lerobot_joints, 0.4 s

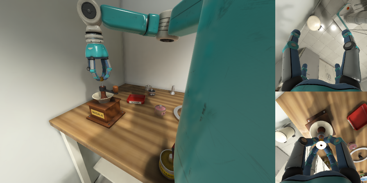R joints 66 69 -55 103 90 -95 -155, 456 -329 1062, 0 0 -100, -92 -38 0, 22, tips 0 -18 123, 18 0 123, 0 18 122, -18 0 122. L joints 27 110 -12 111 -66 97 -66, 324 483 1190, 0 0 -100, 0 -100 0, 126, tips 0 73 123, 73 0 123, 0 -73 123, -73 0 123. Torso joints 524. Base. Head -59 22. Camera 124 -80 1155, 47 -79 -38, -86 -51 0
{"right_j1.pos": 65.8, "right_j2.pos": 69.0, "right_j3.pos": -55.4, "right_j4.pos": 103.3, "right_j5.pos": 90.0, "right_j6.pos": -95.0, "right_j7.pos": -155.0, "right_grip.pos": 18, "right_thumb_x.pos": 0.0, "right_thumb_y.pos": -17.6, "right_thumb_z.pos": 122.7, "right_index_x.pos": 17.6, "right_index_y.pos": 0.0, "right_index_z.pos": 122.5, "right_middle_x.pos": 0.0, "right_middle_y.pos": 18.2, "right_middle_z.pos": 122.3, "right_ring_x.pos": -18.2, "right_ring_y.pos": 0.0, "right_ring_z.pos": 122.1, "left_j1.pos": 27.5, "left_j2.pos": 110.3, "left_j3.pos": -11.7, "left_j4.pos": 110.8, "left_j5.pos": -65.6, "left_j6.pos": 96.8, "left_j7.pos": -66.3, "left_grip.pos": 100, "left_thumb_x.pos": 0.0, "left_thumb_y.pos": 72.7, "left_thumb_z.pos": 123.1, "left_index_x.pos": 72.8, "left_index_y.pos": 0.0, "left_index_z.pos": 123.1, "left_middle_x.pos": 0.0, "left_middle_y.pos": -72.8, "left_middle_z.pos": 123.1, "left_ring_x.pos": -72.8, "left_ring_y.pos": 0.0, "left_ring_z.pos": 123.1, "t1.pos": 524.1, "forward.pos": 0.0, "left.pos": 0.0, "turn_left.pos": 0.0, "pan.pos": -59.1, "tilt.pos": 22.4}

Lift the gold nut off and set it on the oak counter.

{"right_j1.pos": 66.4, "right_j2.pos": 69.2, "right_j3.pos": -55.1, "right_j4.pos": 103.2, "right_j5.pos": 90.6, "right_j6.pos": -95.7, "right_j7.pos": -155.0, "right_grip.pos": 6, "right_thumb_x.pos": 0.0, "right_thumb_y.pos": -0.5, "right_thumb_z.pos": 113.3, "right_index_x.pos": -6.4, "right_index_y.pos": -2.0, "right_index_z.pos": 108.5, "right_middle_x.pos": 0.0, "right_middle_y.pos": -5.2, "right_middle_z.pos": 108.4, "right_ring_x.pos": 4.8, "right_ring_y.pos": -2.0, "right_ring_z.pos": 109.2, "left_j1.pos": 27.4, "left_j2.pos": 110.4, "left_j3.pos": -11.8, "left_j4.pos": 110.8, "left_j5.pos": -65.5, "left_j6.pos": 96.7, "left_j7.pos": -66.4, "left_grip.pos": 100, "left_thumb_x.pos": 0.0, "left_thumb_y.pos": 72.7, "left_thumb_z.pos": 123.1, "left_index_x.pos": 72.8, "left_index_y.pos": 0.0, "left_index_z.pos": 123.1, "left_middle_x.pos": 0.0, "left_middle_y.pos": -72.8, "left_middle_z.pos": 123.1, "left_ring_x.pos": -72.8, "left_ring_y.pos": 0.0, "left_ring_z.pos": 123.1, "t1.pos": 524.1, "forward.pos": 0.1, "left.pos": 0.0, "turn_left.pos": 0.0, "pan.pos": -59.0, "tilt.pos": 22.5}
